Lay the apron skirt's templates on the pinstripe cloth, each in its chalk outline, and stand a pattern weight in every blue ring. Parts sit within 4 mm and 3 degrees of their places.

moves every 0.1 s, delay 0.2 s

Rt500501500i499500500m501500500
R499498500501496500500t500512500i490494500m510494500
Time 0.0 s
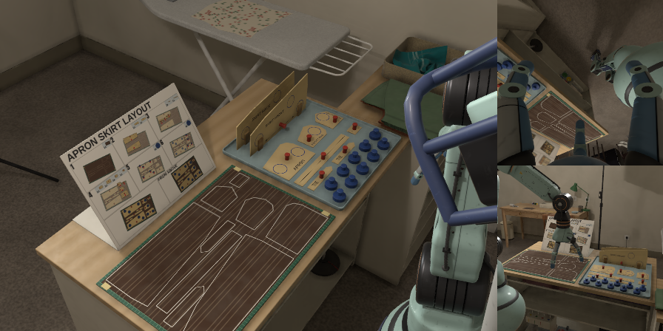C541 R617711481500600501471501404142t500418647i571541647m429541647e583607411

R498495500501491499500
R495493501502483499500t500511499i491495499m509495499
R492493502502475499500t500507499i491495499m509495499
R490494502502470498500t500506500i490495500m510495500
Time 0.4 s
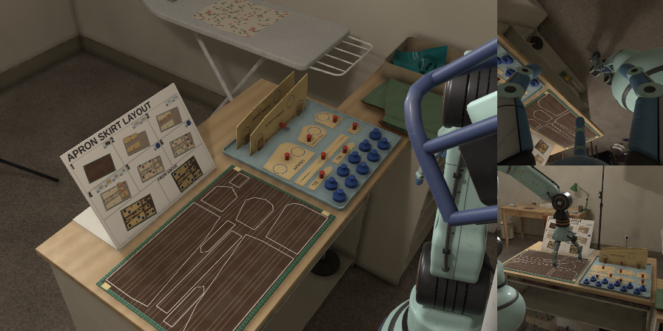C541 R617710481501600502477502403129t500428647i563536647m437536647e582607410

R489495502501467498500t500505500i490494500m510494500
R490496502500466499500t500505500i489494500m511494500
R491497502500467499500t500507500i490494500m510494500
R492498502500467499500t500508500i490494500m510494500
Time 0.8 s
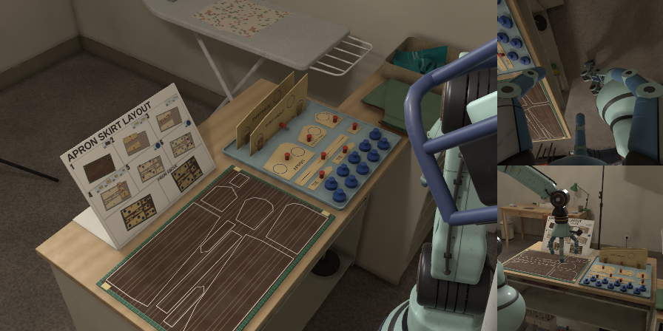C541 R612707482502600505526504404105t500436647i551530647m449530647e580607406

R492499502500467498500t500509500i490494500m510494500
R492499502500467498500t500509500i490494500m510494500
R492499501500467499500t500509500i490494500m510494500
R492499501500466499500t500508500i490494500m510494500
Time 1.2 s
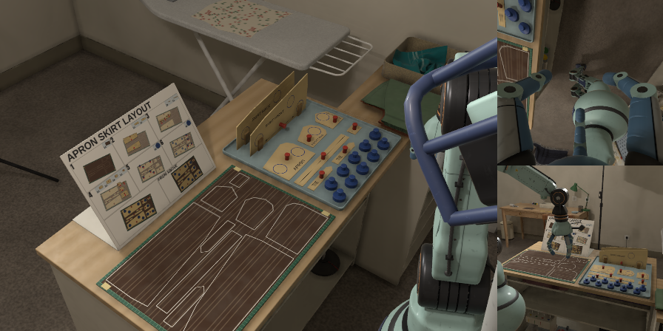C541 R608706483502600506570503429081t500446647i539523647m461523647e580607404

R492499502500466499500t500512500i496497500m504497500
R493499502499467498500t500512500i496497500m504497500
R493499502499467498500t500512500i498499500m502499500
R493499501500467499500t500502500i494497499m506497499
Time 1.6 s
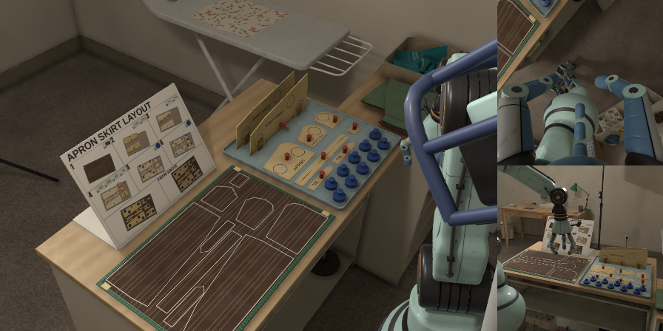C541 R605706483502600507596500472058t500458647i530517647m470517647e579607403

R494499501500467499500t500510497i483491494m517491494
R494500501499467498500t500504499i495497499m505497499
R493500502499467498500t500512497i490494496m510494496
R493500502499467498500t500498502i509505503m491505503
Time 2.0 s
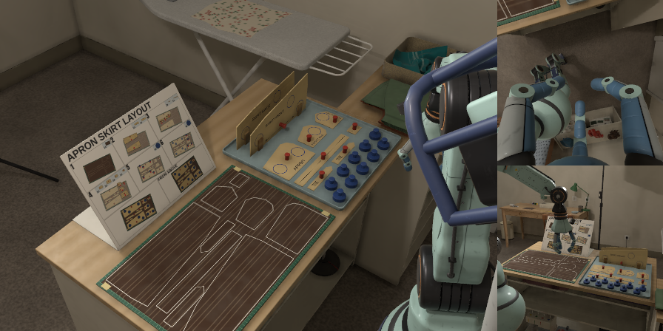C541 R602705484502600507597497522037t500468645i520512644m480512644e579607403

R493500501500467499500
R493500501500466499500
R494500502499467498500
R494500502499467498500
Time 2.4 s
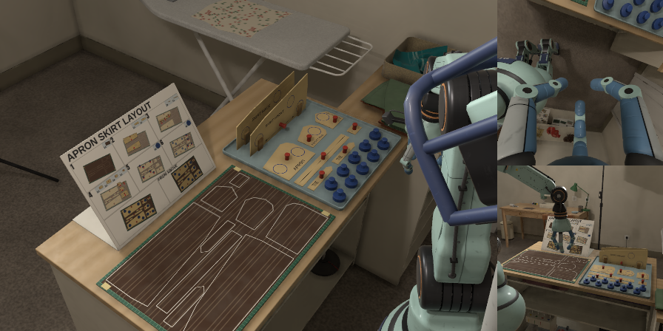C541 R599705484502600507578495562040t500470646i523513645m477513645e579607403

R494500502499467499500
R493500501500467499500
R493500501500466498500
R494500501499467498500
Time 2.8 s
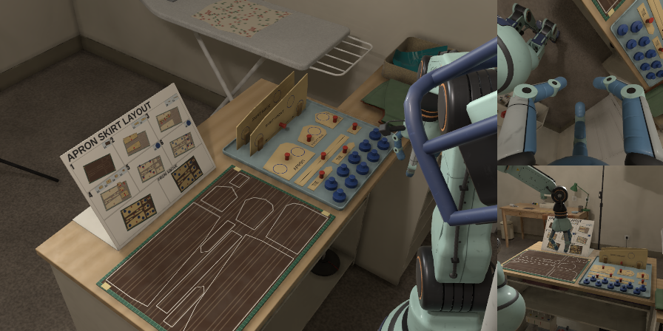C541 R596705485501600506531494595047t500468647i527516646m473516646e579607403

R494500502499467498500
R494500502500467499500
R493500501500467499500
R493500501499467498500
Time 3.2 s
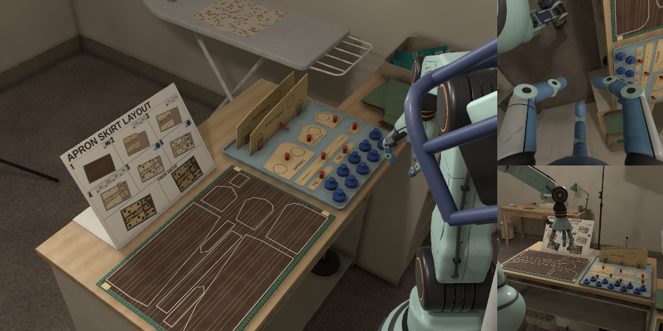C541 R593705486501600506487494599047t500468647i527516646m473516646e579607403

R493500502499466498500
R493500502499467499500
R494500501500467499500
R494501501500467498500
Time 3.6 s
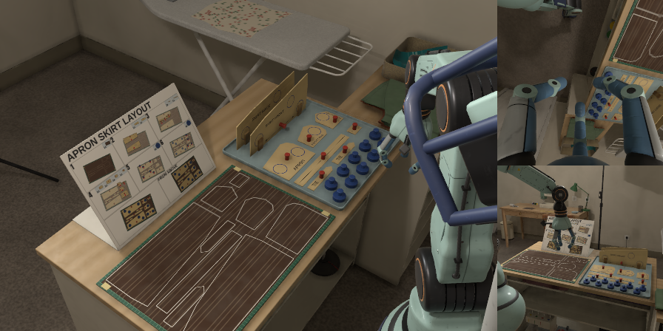C541 R590706486501600506435496576047t500468647i527516646m473516646e579607403

R493501502499466498500
R492500502499467499500
R493500502500467499500
R493501501500467499500
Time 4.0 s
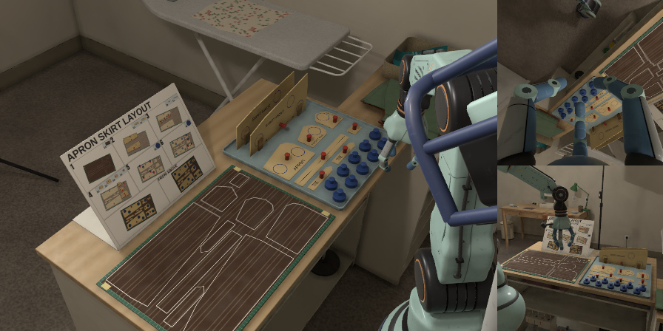C541 R587706487501600506409499541047t500468647i527516646m473516646e579607404

R492501501499467499500
R492501502499466498500
R492501503500466498500
R491501502500466499500
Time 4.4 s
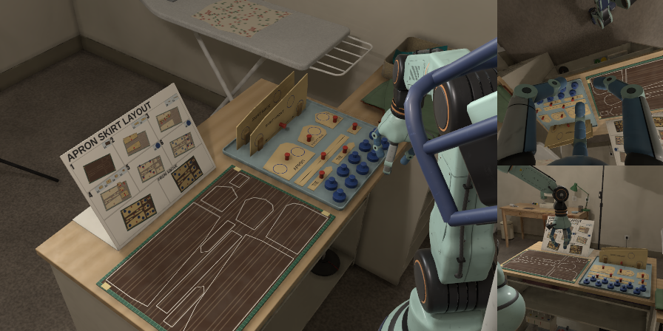C541 R583706488500600505401501485047t500468647i527516646m473516646e579607405

R491502502499468499500
R490502502499467499500
R490503502499466500500
R490504502499467500500
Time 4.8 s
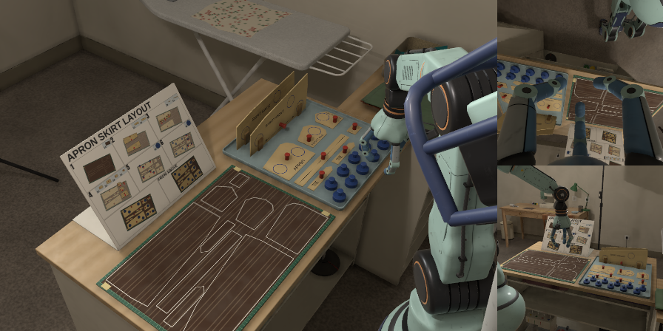C541 R580707488501600505418503444047t500468647i527516646m473516646e579607406

R489505503498469499500
R489507503498475499500
R492509502498483500500
R495507501498491500500
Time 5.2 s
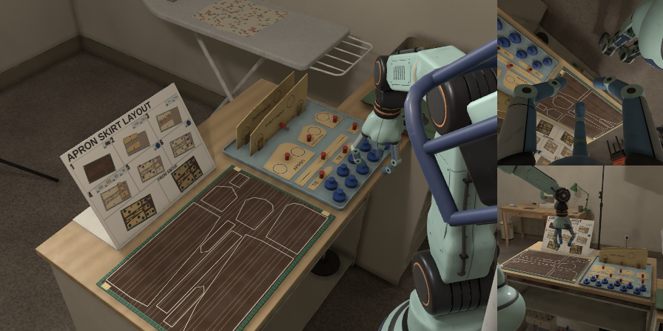C541 R575709490500600502459502409047t500468647i527516646m473516646e578608409

R498503500499497500500
hold
hold
hold
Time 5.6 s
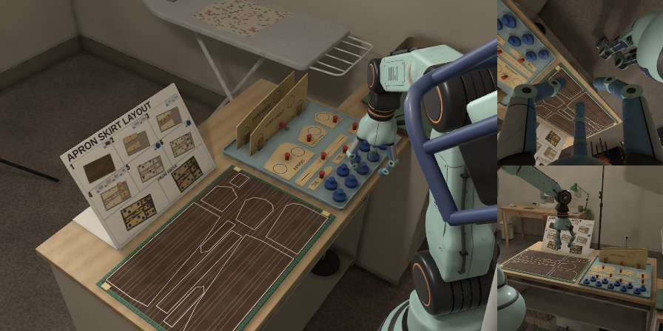C541 R573711490501600500471500404047t500468647i527516646m473516646e577608412

B500499499
B500495496
B501490492
B502485488
B502481485
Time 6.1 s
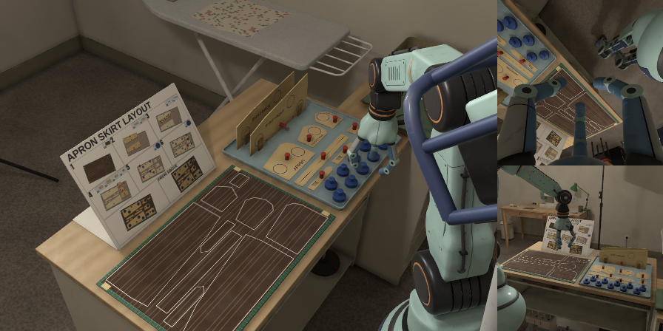C541 R574711491500600500470501405047t500468647i527516646m473516646e578608413

B502477481
B502474478
B502470475
B502468474
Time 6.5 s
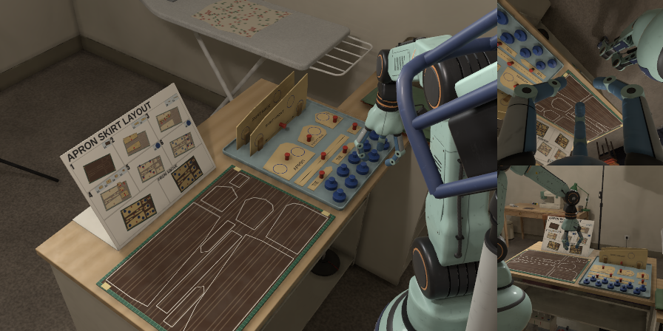C541 R580711500500600500465501406047t500468647i527516646m473516646e580608421

B502465472
B503464470
B503463469
B503463470
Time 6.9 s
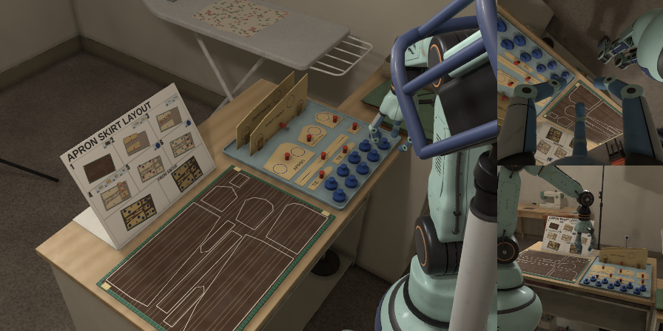C541 R592711515500600500457500410047t500468647i527516646m473516646e585608435

B502464470
B502465471
B502466472
B503468474
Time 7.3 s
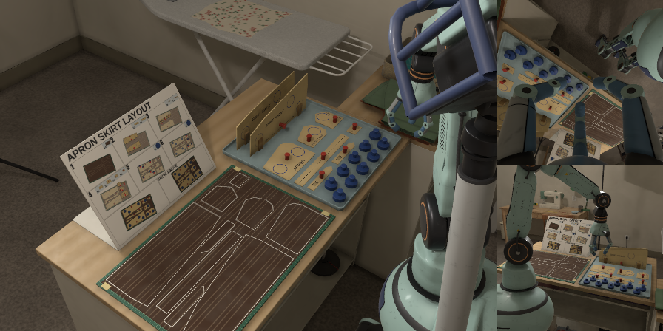C541 R605711528500600500450500413047t500468647i527516646m473516646e592608451

B503472477
B502475480
B501479483
B501483486
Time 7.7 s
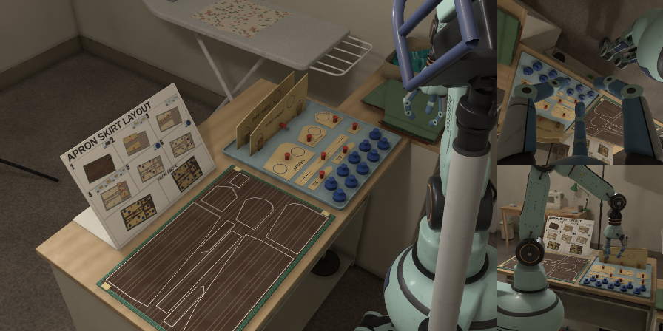C541 R620711541500600500443500418047t500468647i527516646m473516646e600608464

R500500500 B501488489
B501492493
hold
hold
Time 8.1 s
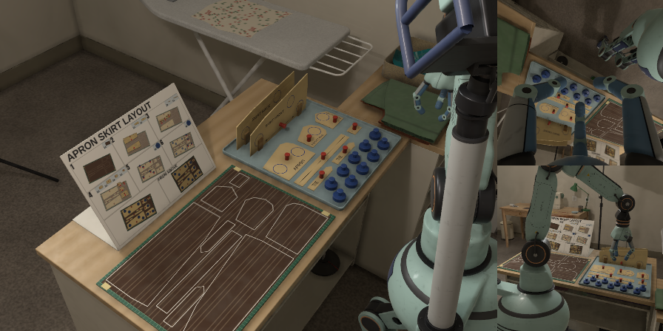C541 R627711546500600500439500420047t500468647i527516646m473516646e605608471

hold
hold
hold
R492505506499504502500
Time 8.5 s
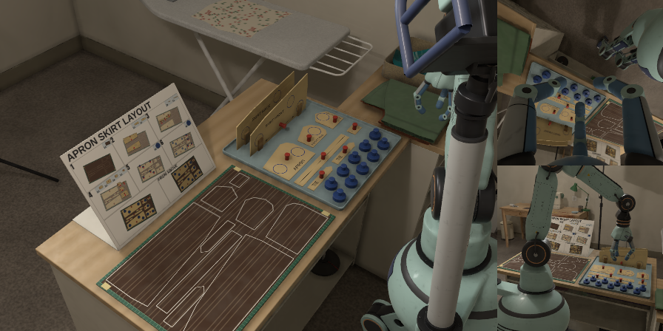C541 R627711546501600500439500421047t500468647i527516646m473516646e605608471

R482510512499509505500
R475514517498517509500
R471515520497525512500
R471515519496529513500
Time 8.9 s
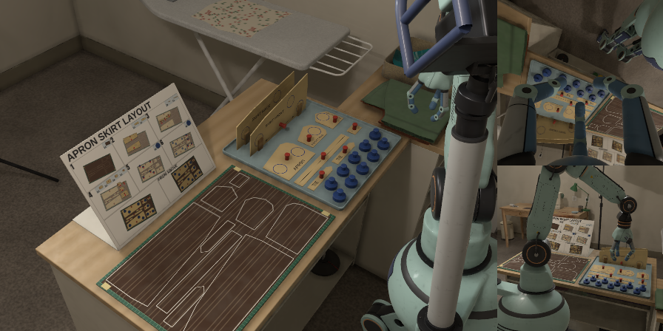C541 R622714549495600499432496427048t500468647i527516646m473516646e605609475

R474513517496531513500
R477512515495531513500
R479511514493531513500
R480510514492531513500
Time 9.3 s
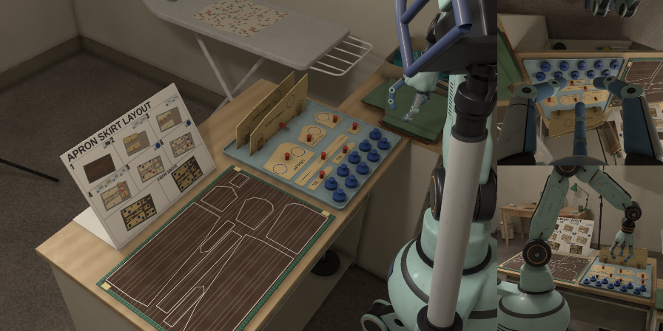C541 R610720557476597499410477463048t500468647i527516646m473516646e607612485

R481510513491531513500
R482510512490531513500
R483509511489530513500
R483508511488530513500
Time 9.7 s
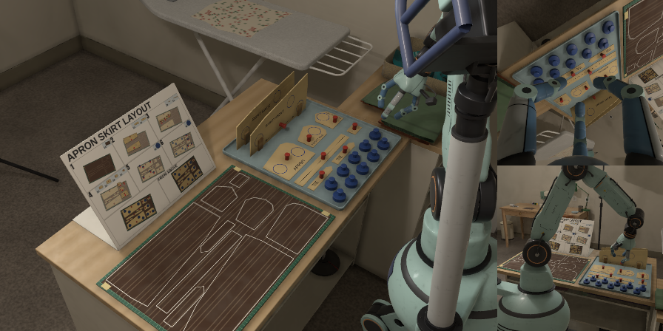C541 R600725563458591502410458511048t500468647i527516646m473516646e609616493

R483508510487529513500
R484509510486528512500
R484509510485528512500
R484508510485528513500
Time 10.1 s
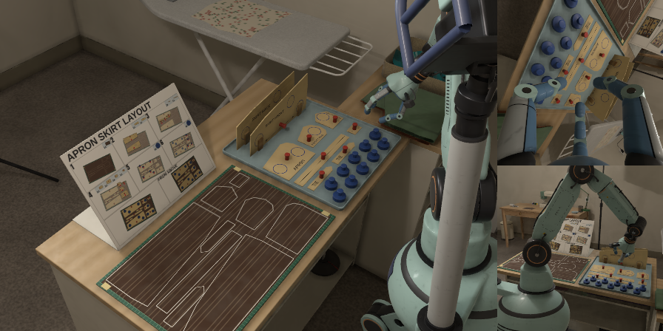C541 R592728568444582507434450556048t500468647i527516646m473516646e610619499

R484508510484527513500
R485509510483526513500
R485509510482526513500
R484509510482526514500
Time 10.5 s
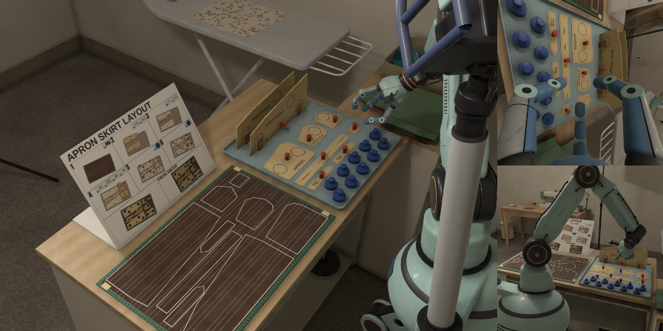C541 R585732572433573514473459587048t500468647i527516646m473516646e611622505

R484508510482525514500
R484509509481524513500
R483509509480524514500
R483509510481524514500
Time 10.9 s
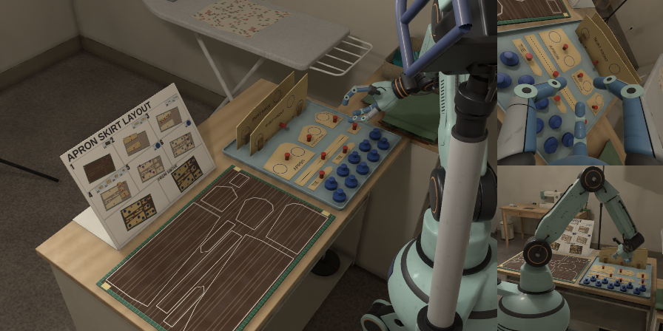C541 R579735577427565521511481598048t500468647i527516646m473516646e610627510

R483510511480524514500
R483510511480523514500
R482510511480522515500
R481510511479522516500
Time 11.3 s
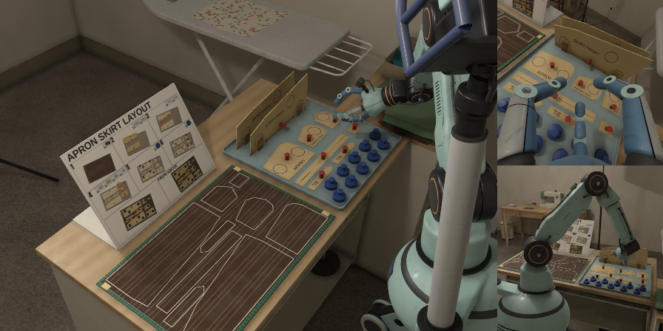C541 R570740582423556531550522584048t500468647i527516646m473516646e608631515

R480511511479521516500
R479512512479521516500
R479513513479521516500
R477515514479521517500
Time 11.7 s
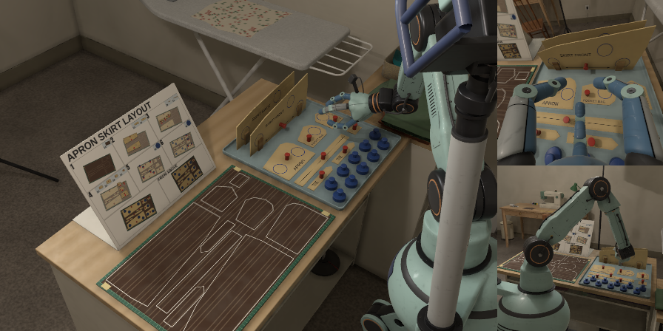C541 R562744586422549539562554557048t500468647i527516646m473516646e604637520

R475516514480520517500
R473519516480519518500
R471521517480519518500
R472522516484516516500
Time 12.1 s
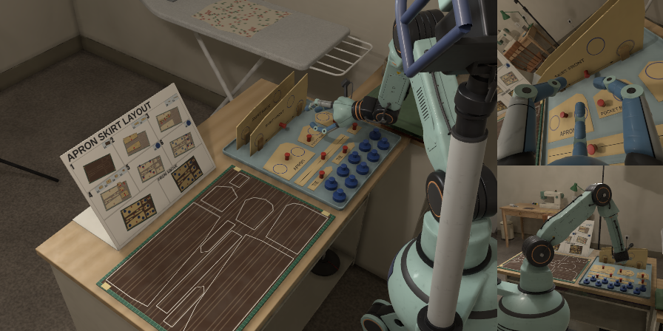C541 R551751594424543549554584510048t500468647i527516646m473516646e597644525

R475522514488512513500
R481521512492507509500
R488517508496503504500
R494512504
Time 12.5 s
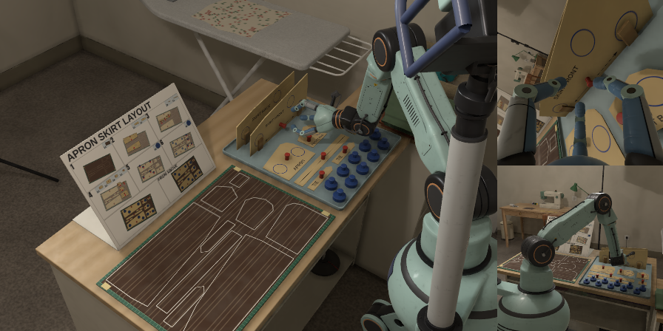C541 R540761600426538556532592480048t500468647i527516646m473516646e588655530

R497508502500500500500
hold
R500501500
hold
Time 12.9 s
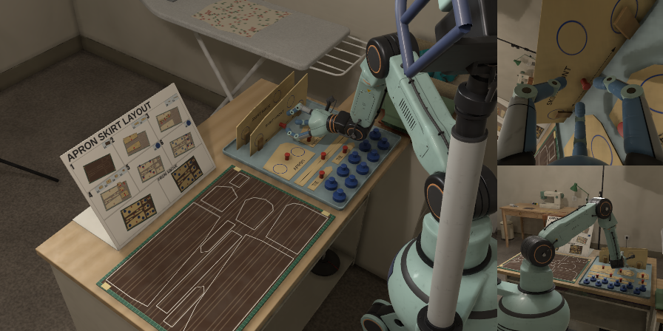C541 R537765602426538556530593477048t500468647i527516646m473516646e586661533

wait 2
R498507501t500506500i496498500m504498500
R496513502500500501500
R493514503t500506500i496498500m504498500
R492512504t500506500i496498500m504498500
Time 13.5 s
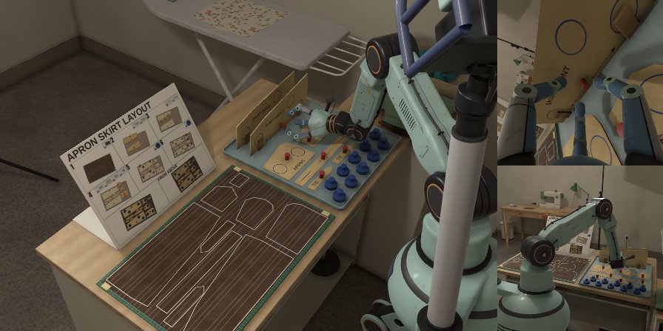C541 R537766602426538556530593478048t500468647i527516646m473516646e586663533

R492508504t500506500i496498500m504498500
R493504504t500506500i496498500m504498500
R495502504t500506500i496497500m504497500
Rt500506500i496497500m504497500
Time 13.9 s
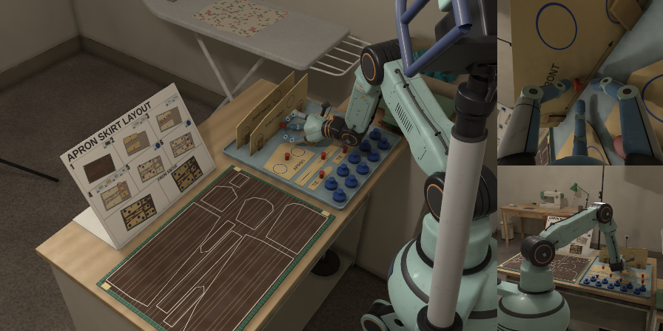C541 R533772604426537556529593477033t500477647i522513647m478513647e584668535

R499500501t500506500i496497500m504497500
R499500501t500506500i496498500m504498500
R498500501499500500500t500501499i496498500m504498500
R498500501i496498500m504498500
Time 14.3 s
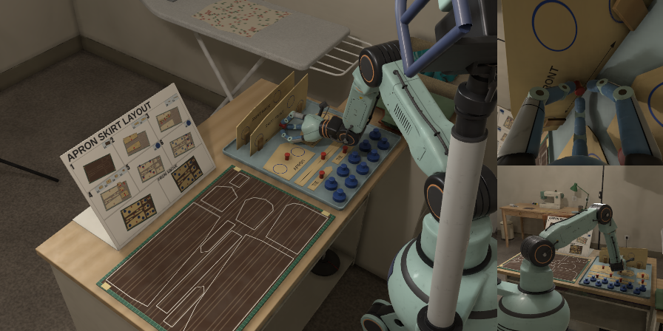C541 R532772605426537556529593477022t500484647i518510647m482510647e583669535

Rt500499499i496498500m504498500
R499500501i495497500m504497500
R499500501i499499499m501499499
Rt500506497i492495495m508495495
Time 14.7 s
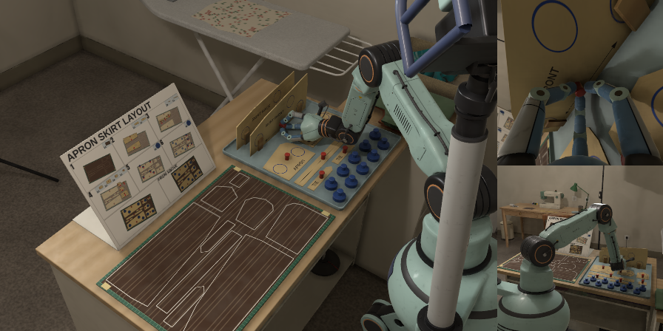C541 R531772606426538555529593477015t500485646i514508647m487508647e583669535

Rt500512494i485491490m516491490
Rt500516492i480489487m520489487
hold
Rt500509496i487492493m513493493
hold
R500499500
R500497500i486492492m513492492
R500494500
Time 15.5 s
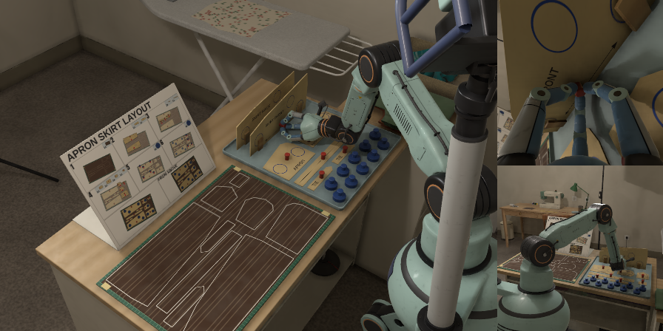C541 R531772606426538555529593477012t500487646i512507646m488507646e583669535

R500491500
R500489500t500510495m515492492
R500489500t500509495i487492492m514493492
R500489500
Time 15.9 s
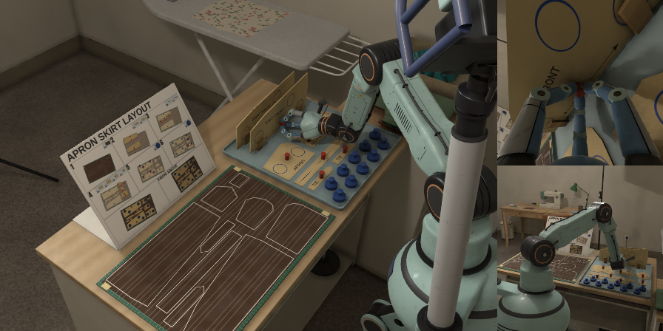C541 R531770606426537555529593477012t500487646i512507646m488506646e583667534

R500488500
R500487500t500511495i485490491m516492491
R500487500t500513494i483489490m518491490
R500487500t500514493i482488488m519490488
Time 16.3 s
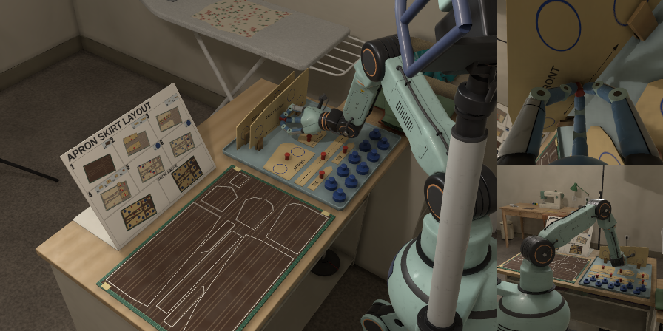C541 R531765606426538555529593477012t500487646i512507646m488506646e583663533

R500486500
R500486500
R500486500
R500485500
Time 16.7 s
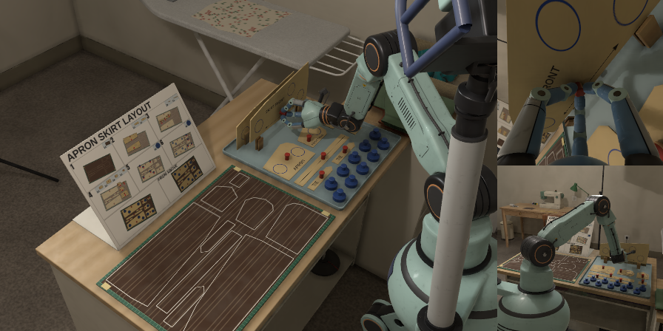C541 R531759606426537555529593477011t500487646i512507646m488506646e584658530

R501487500
R501489500
R500492500
hold
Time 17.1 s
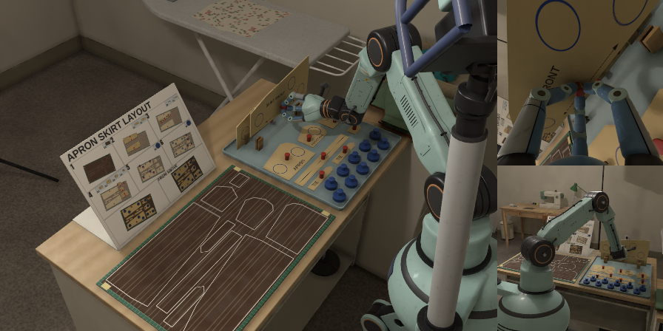C541 R531753606426538555529593477011t500487646i512507646m488506646e585653528

hold
hold
R499490497503498498500
R498479490506495496500
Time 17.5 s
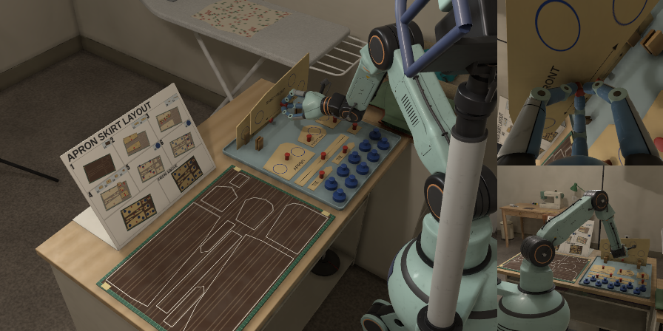C541 R531751606426538555529593477011t500487646i512507646m488506646e585652527

R496473476509490493500
R493472462512485490500
R491476454515480487500
R490482451516477486500
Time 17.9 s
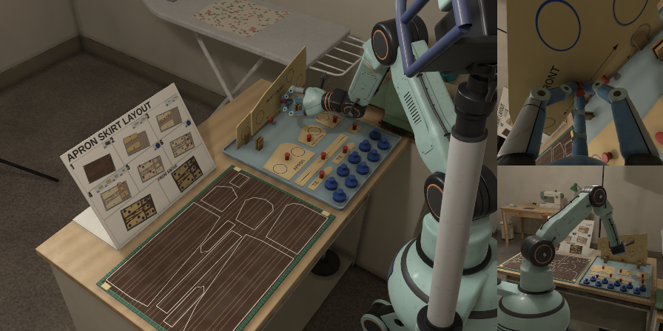C541 R530743601424538552537592487011t500487646i512507646m488506646e586645523

R490486452518475486500
R490489456519474487500
R491492459519474488500
R492493461519474489500
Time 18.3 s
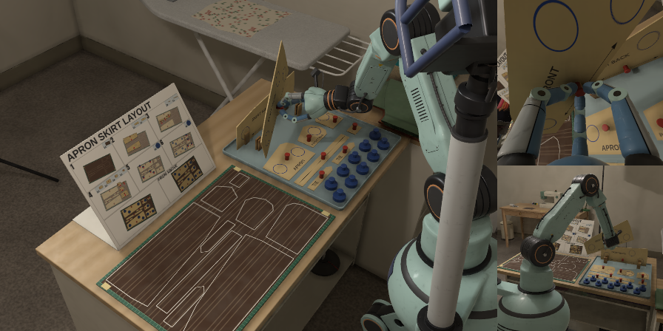C541 R526735580418543537553581523011t500487646i512507646m488506646e587633512

R492494463520473491500
R492495465519473492500
R492496466520473493500
R493497467520473494500t500514492i480491488m517489489
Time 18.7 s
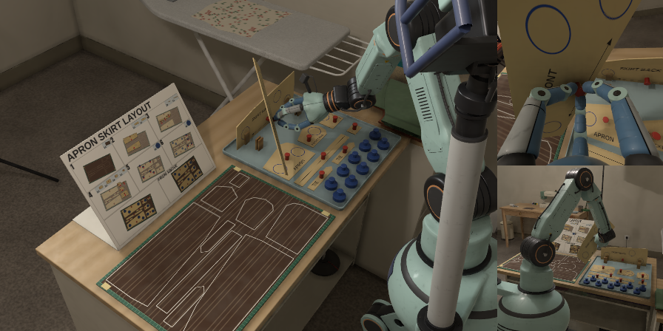C541 R522732562415549518548559565011t500487646i513505646m489507646e587627505

R493497469519473495500
R493497470520473495500
R493498471519473496500
R493498472519472497500
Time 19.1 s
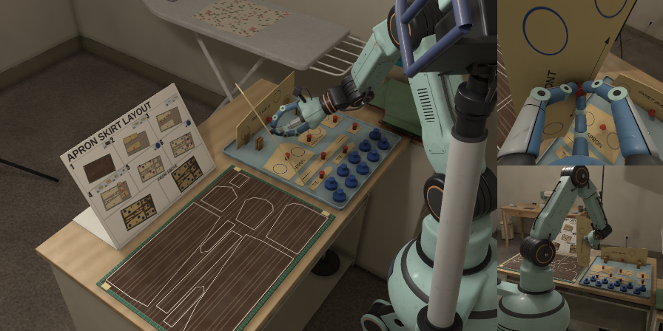C541 R520731549416555502525535591011t500487646i513505646m489508645e586624500

R494498473518472499500i479492488m516488489
R494498472518472499500
R494498473518472500500
R494499474518471500500
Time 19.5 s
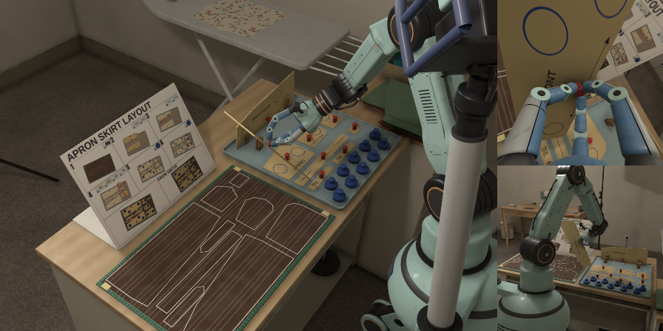C541 R516730534423562484481502598011t500487646i513505646m489508645e585622495

R494499474517471501500
R494499475516471502500
R494499475515471502500
R494500475515471503500
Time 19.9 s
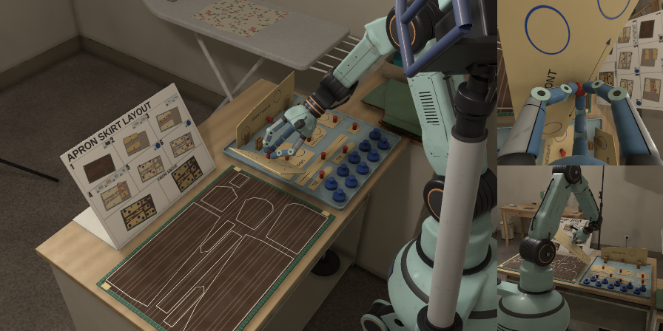C541 R514729522433568470442476578011t500487646i513506646m489507646e583620491

R494501475514471503500i479492488m516487490
R494500476514471503500
R494500475514470504500
R494501475513470505500
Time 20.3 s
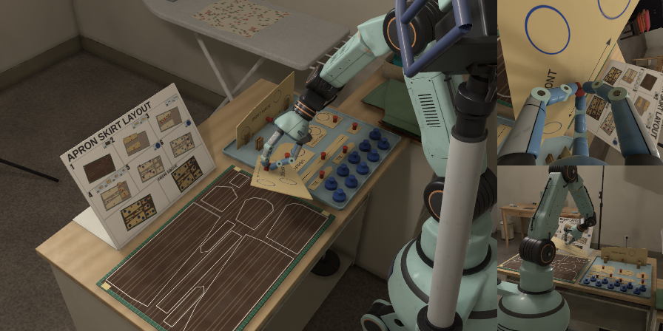C541 R511730510446574460417459537011t500487646i513506646m489507646e581619488

R494501475512469505500t500515492i481492488m518488488
R493501475511469505500
R493502474511469505500
R494503474510469505500i483489489m520490488
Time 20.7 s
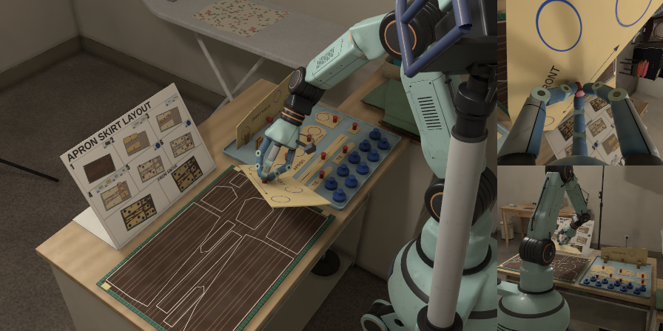C541 R509730501459579455413451494011t500487646i511507646m487506646e578619484

R494503474510468505500
R494503474509469505500
R494503474508469505500i484489489m520491488
R494504473507468506500
